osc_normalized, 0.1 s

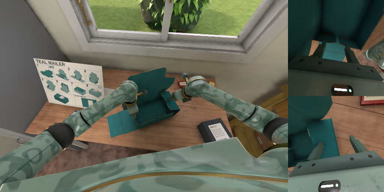R 429 -272 114, 37 7 -93, 17 -99 -1, 84. L 393 6 88, 0 0 -100, -98 -18 0, 59. Base. Head -10 56. Camera 107 -12 671, 55 -10 -83, -17 -98 0

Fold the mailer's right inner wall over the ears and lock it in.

[-0.014, 0.072, -0.028, 0.000, 0.000, 0.000, -0.61, 0.000, 0.000, 0.000, 0.000, 0.000, 0.000, -0.10, 0.000, 0.000, 0.000, 0.000, 0.000]
